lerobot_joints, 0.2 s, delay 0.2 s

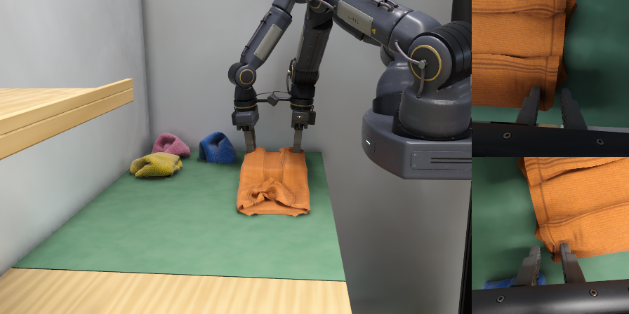R joints 5 54 -2 93 -39 44 -147, 480 -248 843, -10 -11 -99, 11 99 -12, 26. L joints -50 80 10 75 -37 44 82, 343 -248 843, 9 -4 -100, -1 -100 4, 26. Torso joints 585. Base. Camera 350 1221 1192, 12 -96 -25, -99 -12 -2
{"right_j1.pos": 4.5, "right_j2.pos": 53.6, "right_j3.pos": -1.6, "right_j4.pos": 93.3, "right_j5.pos": -38.8, "right_j6.pos": 43.7, "right_j7.pos": -146.8, "right_grip.pos": 24, "left_j1.pos": -50.0, "left_j2.pos": 79.7, "left_j3.pos": 9.6, "left_j4.pos": 74.7, "left_j5.pos": -36.6, "left_j6.pos": 43.6, "left_j7.pos": 82.3, "left_grip.pos": 24, "t1.pos": 585.4, "forward.pos": 0.0, "left.pos": 0.0, "turn_left.pos": 0.0}

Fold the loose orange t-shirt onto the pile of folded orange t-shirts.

{"right_j1.pos": 4.9, "right_j2.pos": 52.7, "right_j3.pos": -2.5, "right_j4.pos": 93.1, "right_j5.pos": -39.6, "right_j6.pos": 44.8, "right_j7.pos": -147.3, "right_grip.pos": 26, "left_j1.pos": -50.7, "left_j2.pos": 81.2, "left_j3.pos": 10.9, "left_j4.pos": 70.4, "left_j5.pos": -36.1, "left_j6.pos": 46.8, "left_j7.pos": 81.6, "left_grip.pos": 27, "t1.pos": 585.3, "forward.pos": 0.0, "left.pos": 0.0, "turn_left.pos": 0.0}
